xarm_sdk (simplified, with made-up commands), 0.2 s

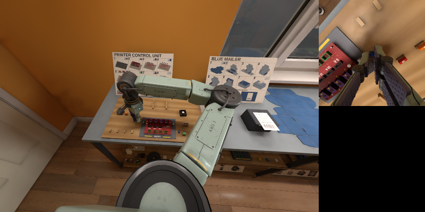R 581 156 64, 0 0 -100, 65 76 0, 8. Base. Head 4 48. Camera 234 5 568, 67 5 -74, 7 -100 0
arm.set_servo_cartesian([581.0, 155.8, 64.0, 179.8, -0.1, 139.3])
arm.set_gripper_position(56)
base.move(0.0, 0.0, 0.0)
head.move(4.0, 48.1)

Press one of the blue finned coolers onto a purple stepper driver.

arm.set_servo_cartesian([587.2, 124.1, 71.0, 179.8, -0.1, 156.8])
arm.set_gripper_position(1)
base.move(-0.2, 0.0, 0.0)
